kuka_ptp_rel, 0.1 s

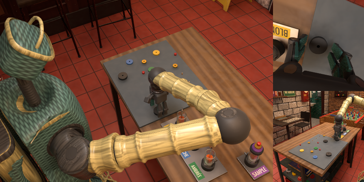R joints 110 39 61 127 -87 -68 98, 558 -80 892, 0 1 -100, 24 97 1, 70. Torso joints 625. Base. Camera -53 -791 2124, 37 54 -76, 77 -63 -7

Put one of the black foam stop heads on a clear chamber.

PTP_REL {A1 -0.24, A2 -0.13, A3 -0.24, A4 -0.07, A5 -0.36, A6 0.25, A7 0.14}
